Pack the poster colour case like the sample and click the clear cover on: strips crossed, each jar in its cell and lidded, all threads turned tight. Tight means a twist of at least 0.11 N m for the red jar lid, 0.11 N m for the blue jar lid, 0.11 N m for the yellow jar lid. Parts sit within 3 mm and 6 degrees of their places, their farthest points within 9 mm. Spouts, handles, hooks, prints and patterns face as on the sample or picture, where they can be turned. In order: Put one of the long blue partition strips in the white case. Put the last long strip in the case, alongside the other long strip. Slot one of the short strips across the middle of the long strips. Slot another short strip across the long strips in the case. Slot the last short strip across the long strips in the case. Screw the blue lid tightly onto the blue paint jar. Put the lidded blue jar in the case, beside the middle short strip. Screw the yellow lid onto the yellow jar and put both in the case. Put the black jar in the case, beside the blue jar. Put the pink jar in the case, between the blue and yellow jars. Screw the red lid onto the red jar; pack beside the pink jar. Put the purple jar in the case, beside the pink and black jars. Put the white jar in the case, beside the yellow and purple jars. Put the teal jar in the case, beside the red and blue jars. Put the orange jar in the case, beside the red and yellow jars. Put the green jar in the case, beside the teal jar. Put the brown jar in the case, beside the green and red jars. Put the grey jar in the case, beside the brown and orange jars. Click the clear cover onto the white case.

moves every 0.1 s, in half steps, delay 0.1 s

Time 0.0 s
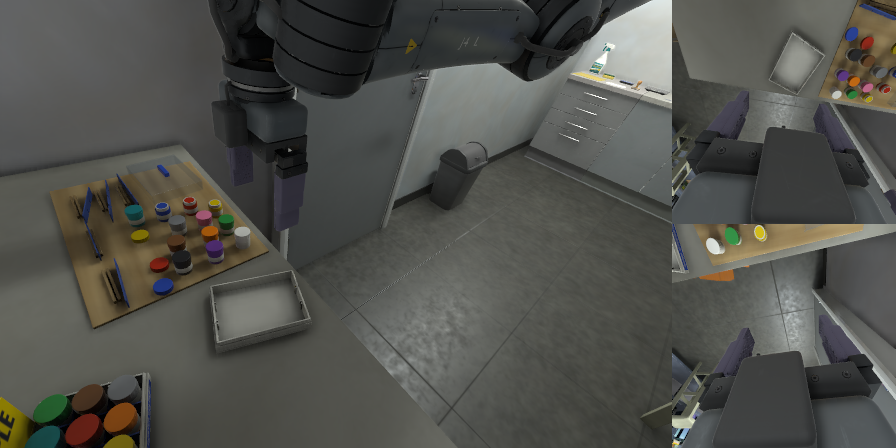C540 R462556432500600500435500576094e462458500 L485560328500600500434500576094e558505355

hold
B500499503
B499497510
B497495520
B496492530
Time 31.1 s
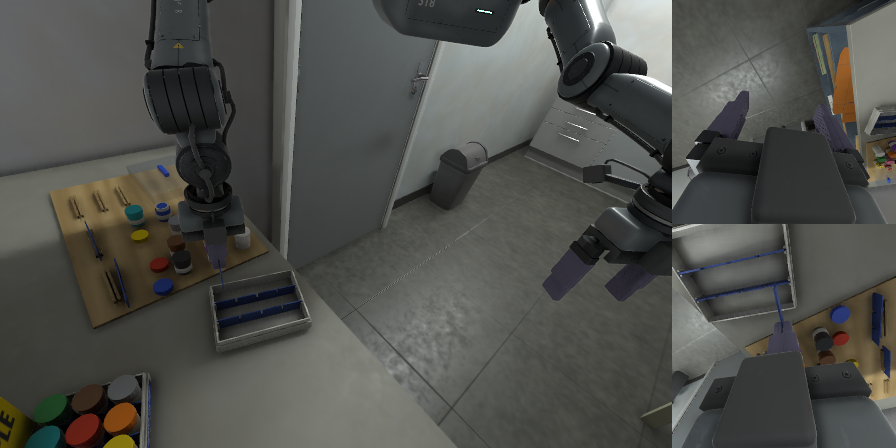C540 R463613347500600500408500461001e441507407 L598576318500600500400500490094e618521394

R576512461
R557522470
R528528486
R508530497
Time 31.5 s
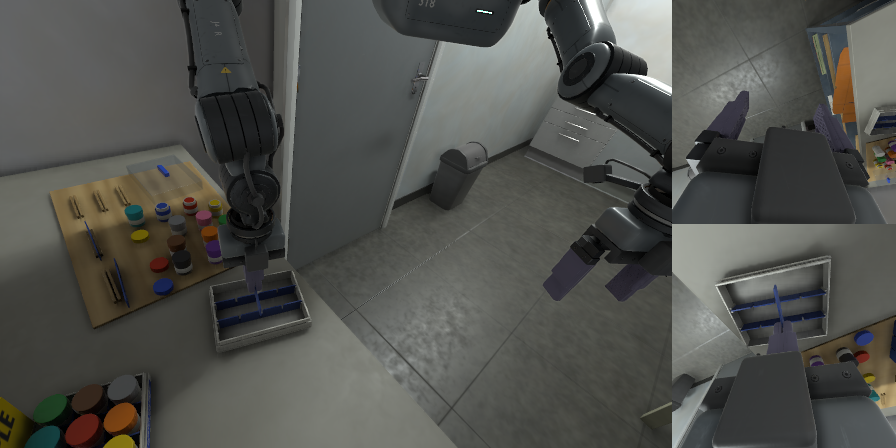C540 R479616338500600500407500462001e453511397 L599576318500600500400500490094e618521394

R500522500
R500510500500500500500
R498502499
hold
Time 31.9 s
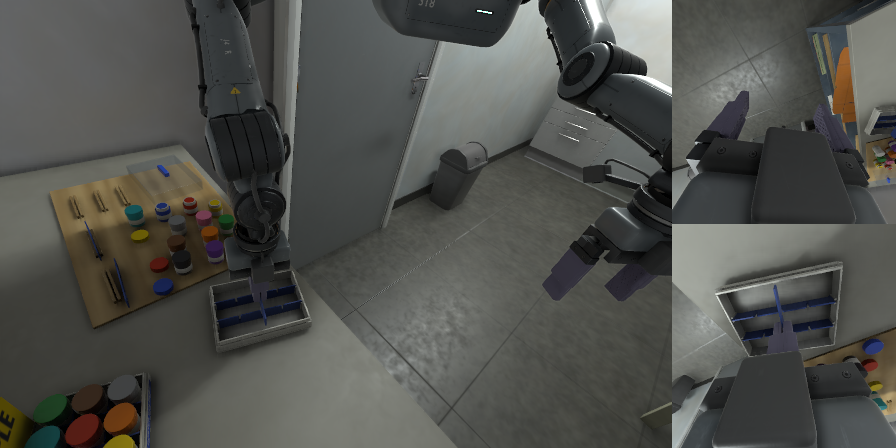C540 R480620337500600500407500462001e455514396 L599576318500600500400500490094e618521394

hold
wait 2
R502502501
R504506502
R504508502
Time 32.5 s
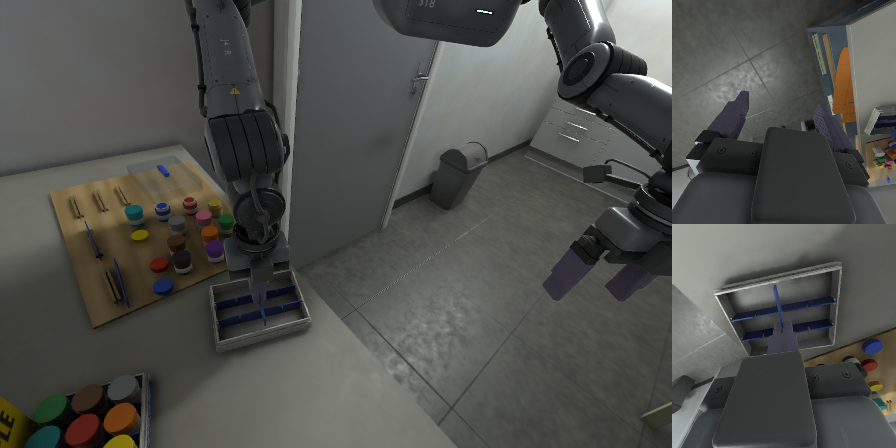C540 R480620337500600500407500462001e455514396 L598576318500600500400500490094e618521394

R502508501
R500510500
R500512500
R500512500
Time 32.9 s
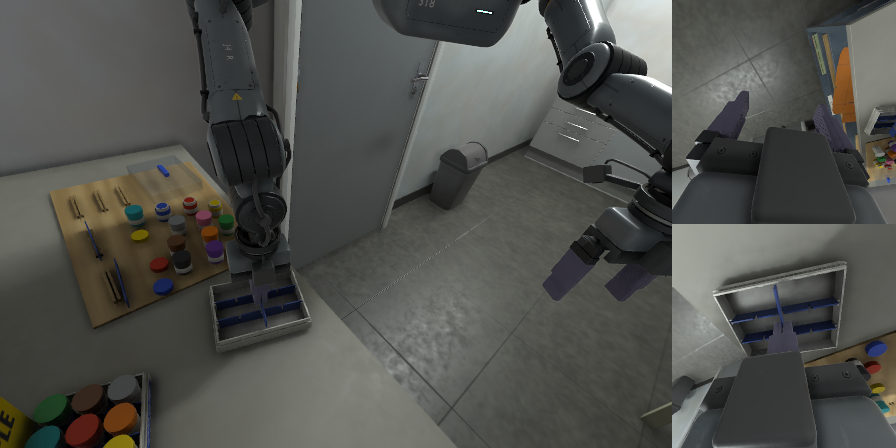C540 R481622337500600500407500462001e456515395 L598576318500600500400500490094e618521394

R500512500
R502514501
R502514501
R501514503
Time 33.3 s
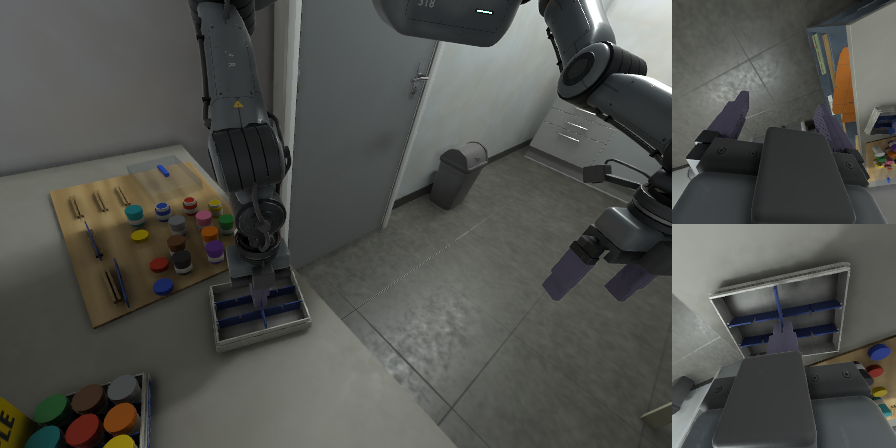C540 R481625337500600500407500462001e457516395 L598576318500600500400500490094e618521394

R499512502
R501514503
R502512501
R502508501
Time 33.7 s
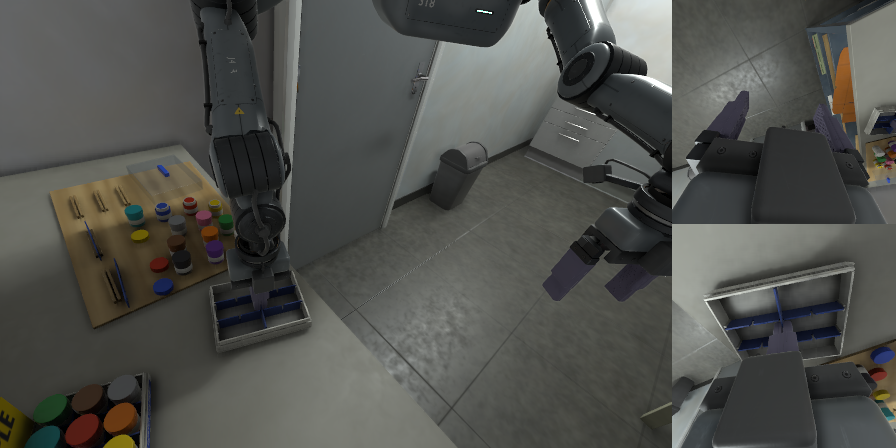C540 R480627337500600500407500462001e458517395 L598576318500600500400500490094e618521394

hold
hold
R500502500500500500513
R500500500
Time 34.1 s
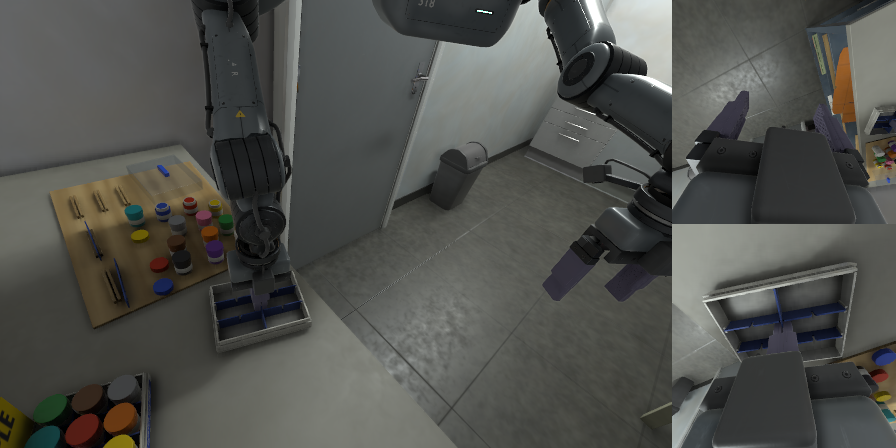C540 R481628337500600500407500462001e459518395 L598576318500600500400500490094e618521394

R500498500
hold
hold
hold
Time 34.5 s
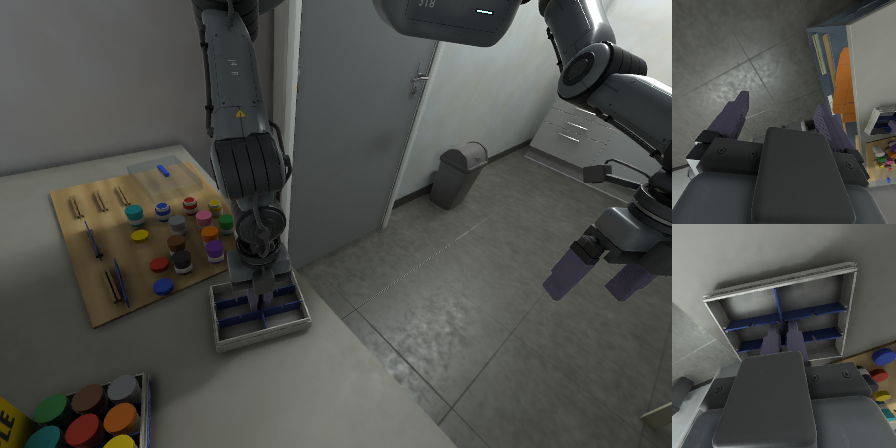C540 R481627337500600500407500462014e458518395 L598576318500600500400500490094e618521394

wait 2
R500484500
R495466502
R475454507500498500500
R450456515500496500512
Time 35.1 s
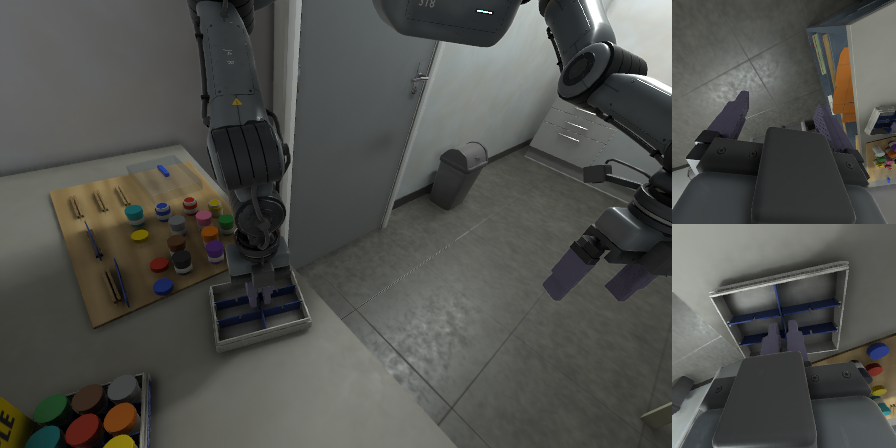C540 R480622338500600500408500462014e456516396 L599576318500600500400500490094e618521394

R424470526500492500500
R405484533500490500500e446472540
R397494536501490498500e451476542
R396500534500490500500e458482541
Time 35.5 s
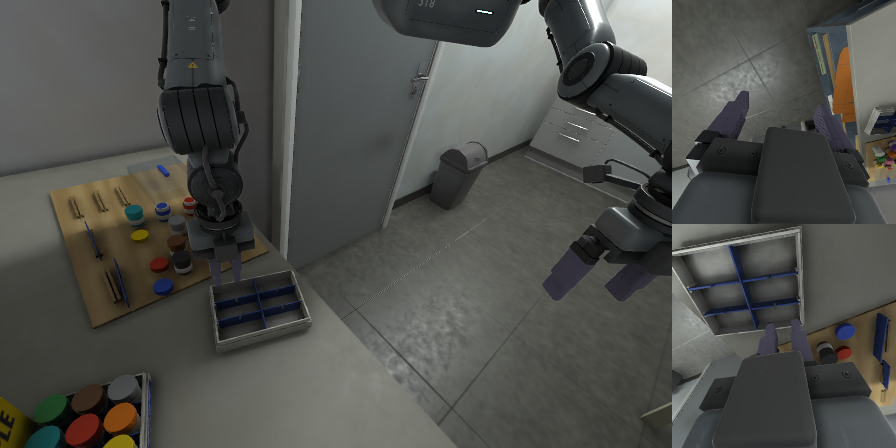C540 R462616344500600500410500456026e445509403 L598576318500600500400500490094e618521394

R397502536500488500500e463484534
R398502534500488500500
R394500535500490500500
R395502536500490500500
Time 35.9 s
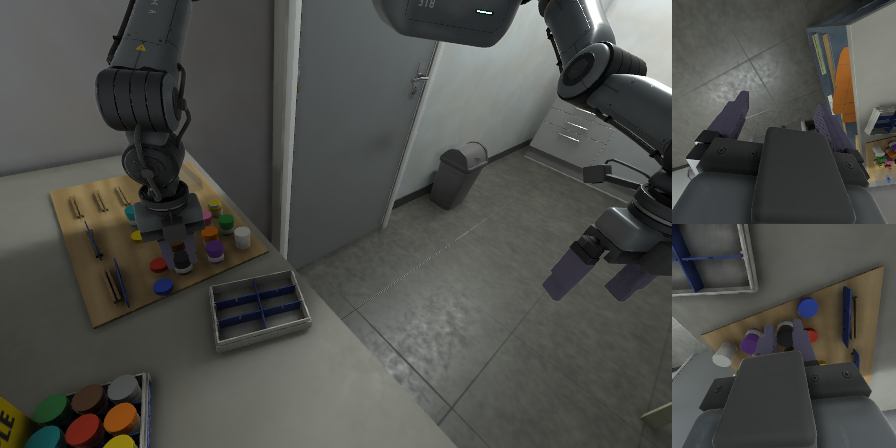C540 R439617351500600500414500449026e437506411 L598576318500600500400500490094e618522394

R395502536500490500500
R396502534500490500500
R396502534500490500500
R396502534500490500500
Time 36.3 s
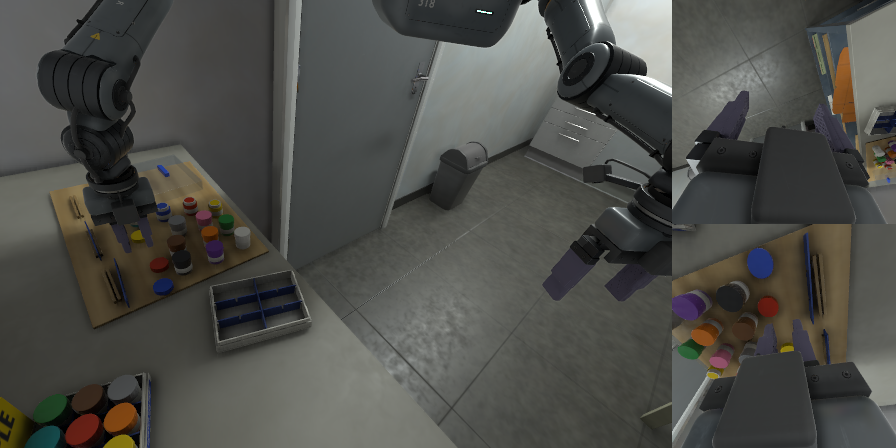C540 R416617359501600500418500442026e433505417 L598576318500600500400500490094e618521394

R398500534499490502500
R403500532499490502500
R424502526500492500500
R450502515500494500500
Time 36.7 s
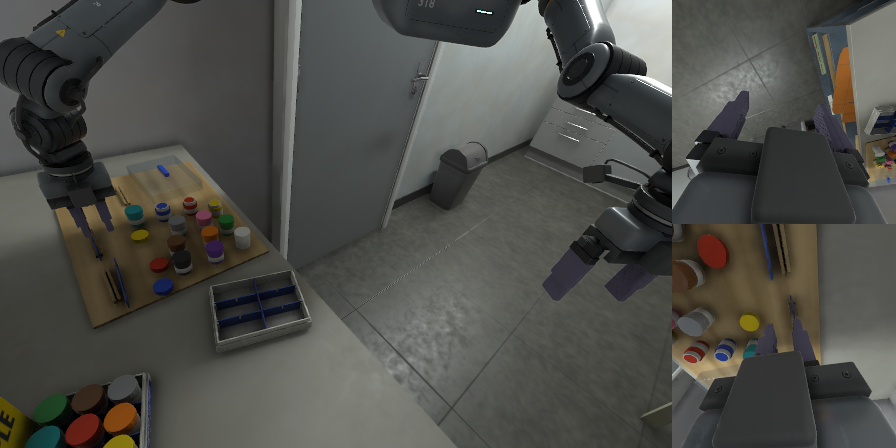C540 R394617367500600500423500436026e434507417 L598576318500600500400500490094e618521394

R473500508
R488500503
hold
hold
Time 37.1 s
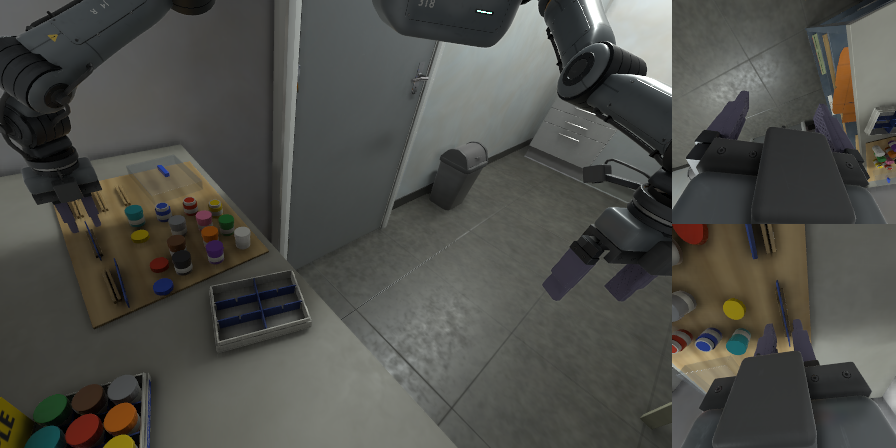C540 R389617368500600500424500435026e437510414 L598576318500600500400500490094e618521394

hold
hold
R497510501
R497520501
R499530502e524530484
